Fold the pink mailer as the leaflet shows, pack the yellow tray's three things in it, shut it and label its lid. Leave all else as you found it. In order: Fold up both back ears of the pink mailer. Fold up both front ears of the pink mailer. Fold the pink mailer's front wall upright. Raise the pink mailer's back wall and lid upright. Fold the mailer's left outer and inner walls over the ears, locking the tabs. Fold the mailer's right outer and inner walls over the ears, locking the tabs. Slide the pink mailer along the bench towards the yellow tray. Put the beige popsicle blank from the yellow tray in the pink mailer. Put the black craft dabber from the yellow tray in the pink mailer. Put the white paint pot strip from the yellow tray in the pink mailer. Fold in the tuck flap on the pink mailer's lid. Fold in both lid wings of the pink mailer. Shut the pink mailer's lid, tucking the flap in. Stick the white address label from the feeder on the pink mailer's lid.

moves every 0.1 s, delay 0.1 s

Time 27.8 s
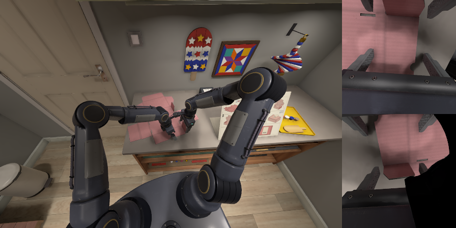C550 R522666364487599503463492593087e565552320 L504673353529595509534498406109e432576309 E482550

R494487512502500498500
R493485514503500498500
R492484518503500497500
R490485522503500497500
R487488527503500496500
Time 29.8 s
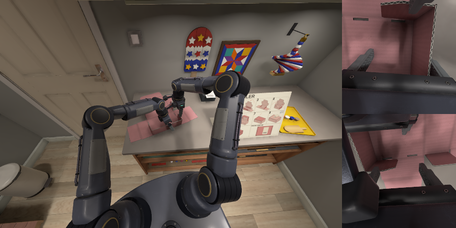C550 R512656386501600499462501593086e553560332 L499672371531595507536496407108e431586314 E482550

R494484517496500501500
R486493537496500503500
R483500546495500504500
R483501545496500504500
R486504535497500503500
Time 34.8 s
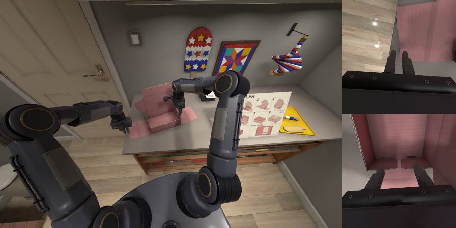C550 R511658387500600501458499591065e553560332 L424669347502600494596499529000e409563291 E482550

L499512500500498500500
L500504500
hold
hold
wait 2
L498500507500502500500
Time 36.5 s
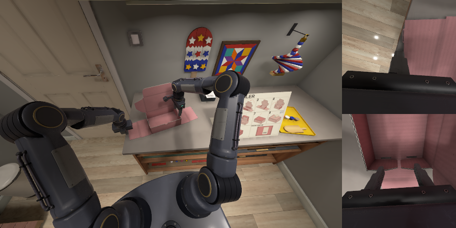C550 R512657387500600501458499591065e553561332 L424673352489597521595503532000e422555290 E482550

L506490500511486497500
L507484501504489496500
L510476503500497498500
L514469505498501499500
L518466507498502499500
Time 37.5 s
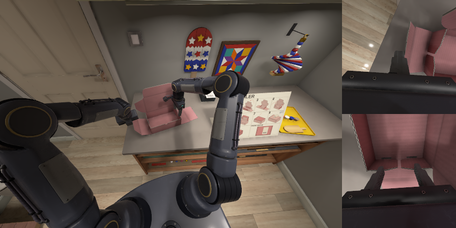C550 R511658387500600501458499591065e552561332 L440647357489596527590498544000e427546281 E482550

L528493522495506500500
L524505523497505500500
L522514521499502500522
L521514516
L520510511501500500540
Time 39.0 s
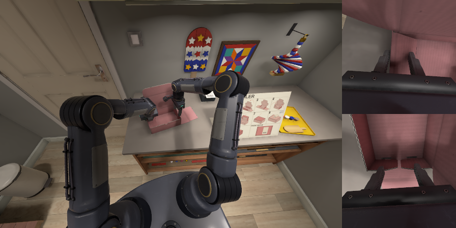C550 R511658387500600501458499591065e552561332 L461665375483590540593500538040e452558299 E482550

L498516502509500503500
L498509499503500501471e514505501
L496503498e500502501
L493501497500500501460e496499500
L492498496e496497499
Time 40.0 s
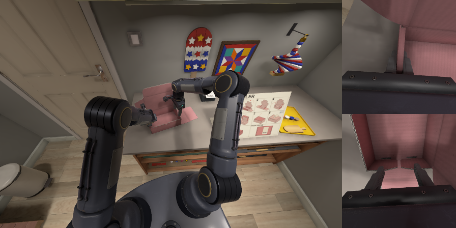C550 R511658387499600501458499591065e552561332 L457670374480585549593500537009e459559298 E482550

L499500499500500500506
L499504499
L499508499
L499513499
L499517499
L499517499
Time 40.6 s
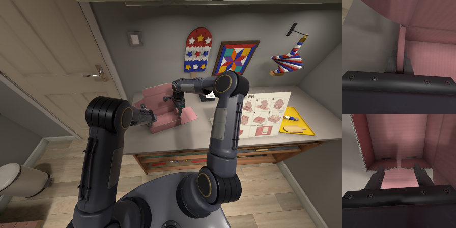C550 R511658388499600501458499591065e552561332 L457671375480585549593500537010e459560299 E482550

hold
hold
hold
L498514500
R499504498 L498513500
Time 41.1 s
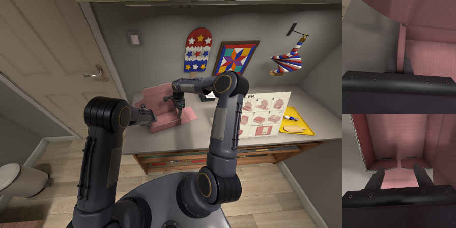C550 R511658388500600501458499591064e552561333 L457672375481586548593500537009e458560300 E482550

R496492494 L499508500
R498482492499505500460 L500505501
R511480496500518500460 L500504501
R526487502500531500460
R536496507500539500500
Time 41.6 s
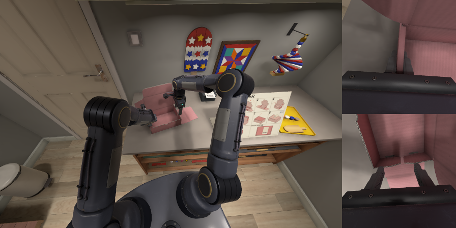C550 R516651386500600500482500598065e554556327 L458671374481586548593500537009e458560299 E482550

R540502511500541500500
R541507513500541499460
R540512515499541499461
R540520518498542498500
R540528522498541497500
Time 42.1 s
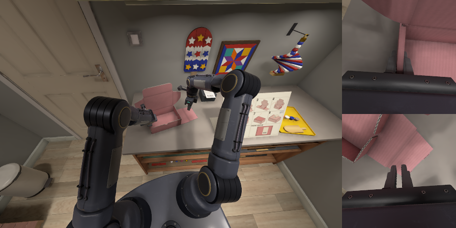C550 R537657394501600498556501583000e557559330 L457671374481586548593500537009e458560299 E482550

R538534524498539497500
R531533521498532498500
R520530513498521498500
R507522505499509499500
R501512501
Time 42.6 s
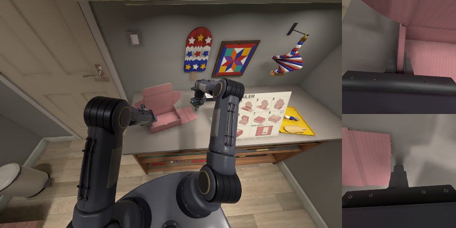C550 R551673403502600493588501547000e556574340 L457671374481586548593500537009e458560298 E482550

R499503499
hold
hold
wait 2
R499499498
hold
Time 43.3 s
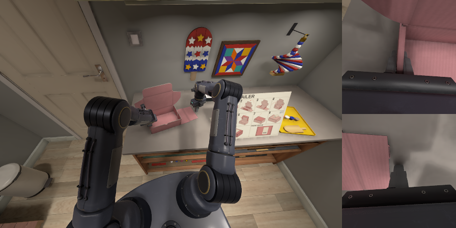C550 R551674403502600493588501547000e556574340 L457671374481586548593500537009e458560298 E482550

R499499499
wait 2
R496500497
R493501495500501500500
R492500495e500499499
R492500496502500500500
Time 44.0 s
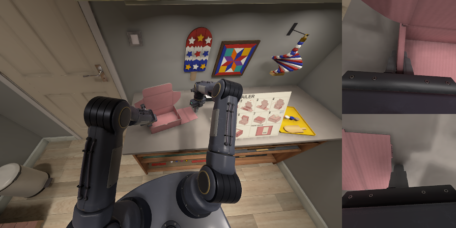C550 R549675402502600493589501546000e556574340 L457671374481586548593500537009e458560299 E482550

R494499497510501503500
R495497497519502508500
R494496497525503511500
R494494497526505512500
R494492497516510511500
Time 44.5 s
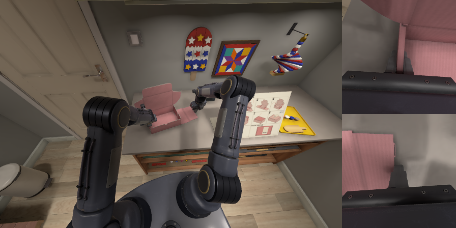C550 R548674401492597523591497542000e564562330 L457671374481586548593501537009e457560299 E482550

R494490496505514509500 L501504501
R493484496500510505500
R490476495498502501500
R485470494498498500500
R481467492498498499500
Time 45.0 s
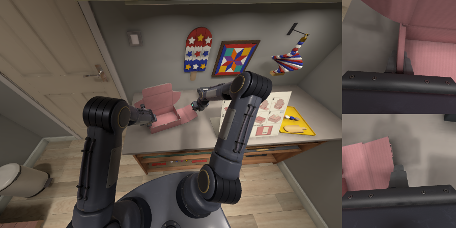C550 R546665400488594532596502529000e563555323 L457671374481586548593500537009e458560299 E482550

R476466490497498499500
R471464488497499499500
R467467487497500499500
R464472487496499499500
R464481492496496498500
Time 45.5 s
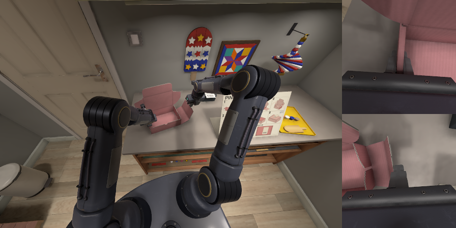C550 R530646394490596526595502531000e556547316 L457671374480586548593500537009e458560299 E482550

R465491498497494497500
R468505501498495498500
R470514501499498500522
R473514497
R477510494500500500540
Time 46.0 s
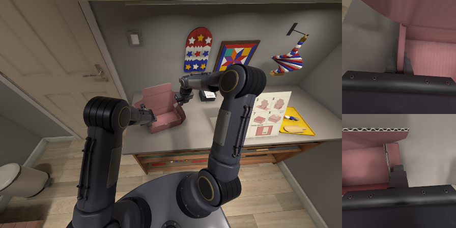C550 R514648393491597522593500537000e548549320 L457671374480586548593501537009e458560299 E482550

R483509493500500500540
R489510495
R493513497
R495517498501500500500
R495520500505500501500
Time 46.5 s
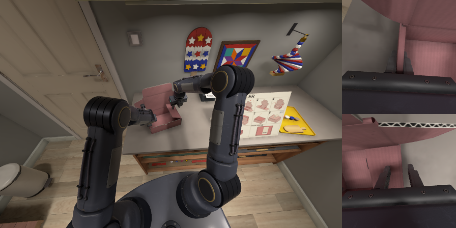C550 R508653391491597522593501537040e543550322 L457671374480586548593500537009e458560299 E482550

R495522502510500503500
R495524503513500505500
R496524504514500506500
R497525504515500506500
R498522504513500505500
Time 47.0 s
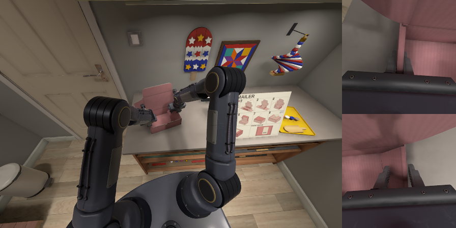C550 R505665393483590541593501537040e537552325 L457671374480586548593500537009e458560299 E482550

R499515502508500502500
R501508501503501500472
R504503501
R507500502500500500460
R508498502
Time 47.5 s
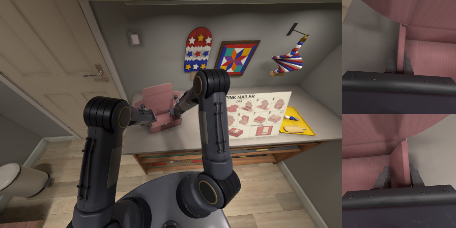C550 R506671394481585549593500537035e533554326 L457671374480586548593500537009e458560299 E482550

R508497503
R505498501
R500498500
hold
hold
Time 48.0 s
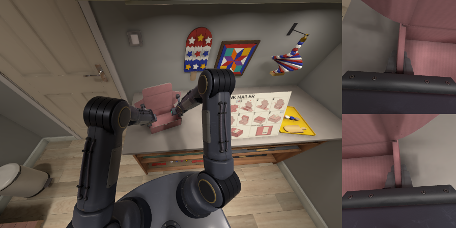C550 R508670395480585549593500537009e536554326 L457671374481586548593500537009e458560299 E482550

R500503499500500500506
R500508499
R500513499
R500517499
R500516499
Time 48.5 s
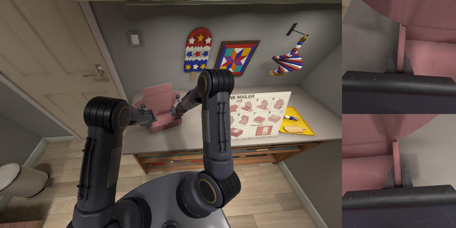C550 R508671396480585549593500537010e535555328 L457671375481586548593500537009e458560300 E482550

hold
hold
hold
hold
R499504500501500501521
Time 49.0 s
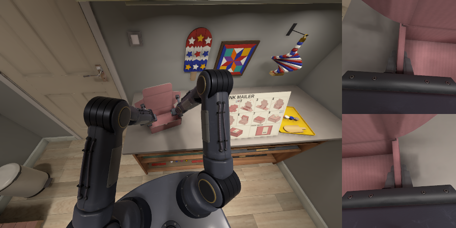C550 R508672396481585549593500537009e535556328 L457671375481586548593500537009e458560300 E482550

R499497500501500501526
R498495500
hold
hold
R501497498
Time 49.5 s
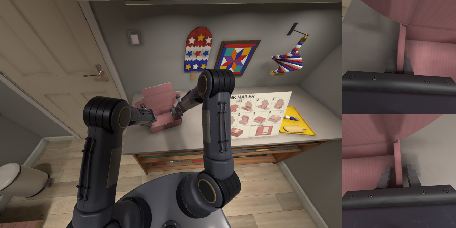C550 R508670395480585549593500537035e535555327 L457671374481586548593500537009e458560299 E482550

R502486495499500500500
R503473490498500499500
R506458484497500498500
R509448479495498497500 L501503500501500501490
R522457468493491495500 L504497498501501500500
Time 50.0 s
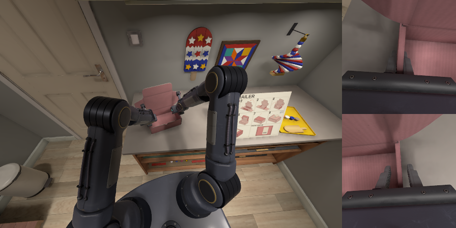C550 R511654389482587545593500538035e545545315 L458671374480586548593500537009e458560299 E482550

R536471458491482492500 L509490495500503500500
R545485451490476490500 L519488491500507500500
R548491449490473489500 L527493487500509500500
R548495448489472488500 L529498486500510499500
R549495449489472488500 L530499486500511499500
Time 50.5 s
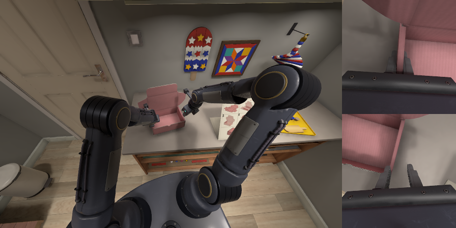C550 R533645365485596522568494573035e566539296 L468668370486586550597501525009e461556294 E482550

R551495449489472488500 L530499486500511499500
R553495450490473489505 L530499485501511499500
R556495457491476491500 L530500485500510499500
R562496466493478492515 L530500485500510500500
R565498479495482495500 L529500486500511500500
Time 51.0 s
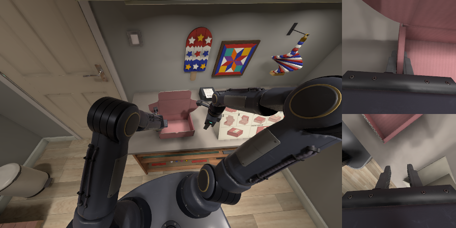C550 R559642343496600503531498595046e569535279 L483668363496586551600500508009e469554290 E482550

R567499489498487497510 L527501487500510499500
R568500495499490498500 L521505490500507499500
R567500497500491499510 L513509493500504500526
R566500498500491499500 L505507496500502500500
R561499498500491499504
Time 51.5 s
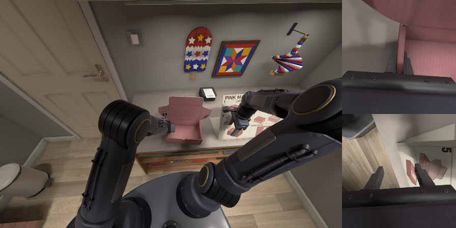C550 R595642340499600500509500600070e571537283 L494671358502586551600501494009e476555288 E482550

R547499498500493500500 L499500499
R532500498500496500500 L499498498
R517500499500498499500 L499489495500500500500
L498475489499500500500
L497460483497500500500
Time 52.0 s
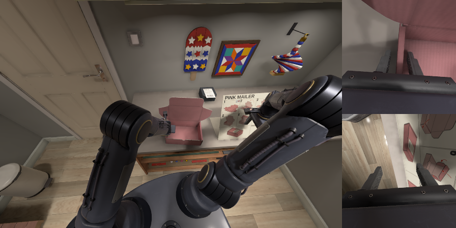C550 R614643339499600500500500600074e574539288 L494668357503586551600500494035e470551286 E482550

L494452479496500500500
R499499499 L477456479494500500500
L458469481492500501500
L444480484491500501500
L438487486491500501500
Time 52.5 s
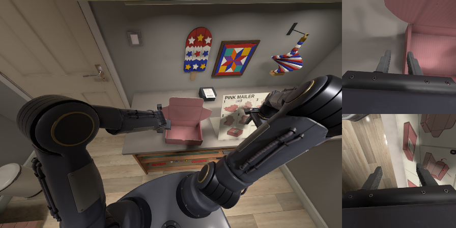C550 R614642339500600500500500600074e574539288 L482648347502591542600500494035e441541277 E482550

L438490487491500500500
L444492488491500500500
L455493490493500501500
L469495493496500501500
L485497496498500500500
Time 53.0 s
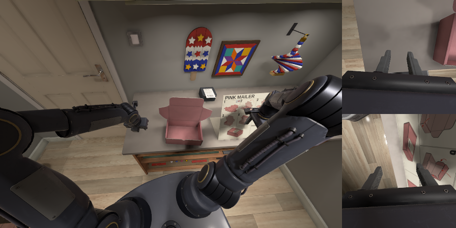C550 R614642340500600500500500600074e575539288 L454643341502596529600500494035e423540269 E482550

L495499498
hold
hold
B500498500
B498491499
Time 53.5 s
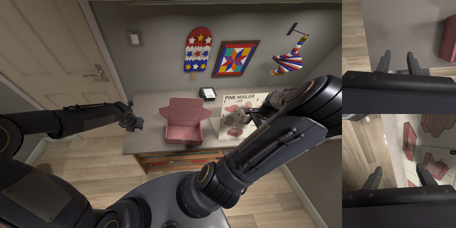C550 R614642340500600500500500600074e575539288 L451643341502596528600500494035e422540268 E482550

B496482499
B494472498
B492464497
B490456496
B488449496
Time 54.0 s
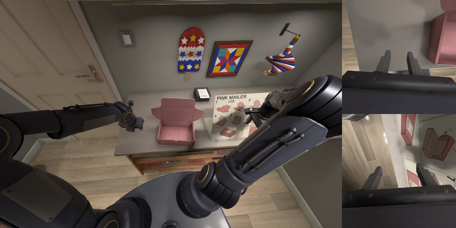C550 R614642339500600500500500600074e575539288 L451643341502596528600500494035e422540268 E482550

B487442495
B486439495
B485434494
B484432494
B485432494
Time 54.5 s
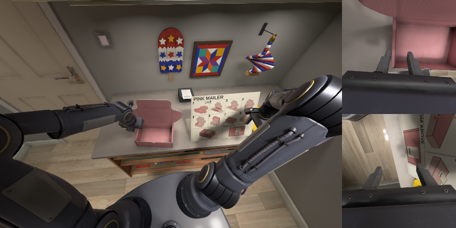C550 R614642339500600500500500600074e575539288 L451643341502596528600500494035e422540268 E482550

B485434495
B486437495
B486438495
B487445495
L498500499 B488450496
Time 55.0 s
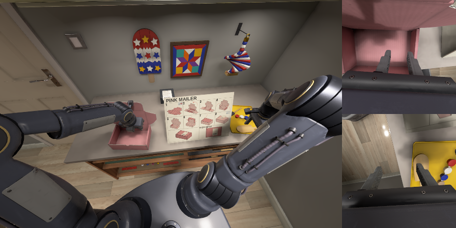C550 R614643339500600500500500600074e574539288 L451643341502596528600500494035e421540268 E482550

B490458497
B493466497
B495474497
B497484499
hold
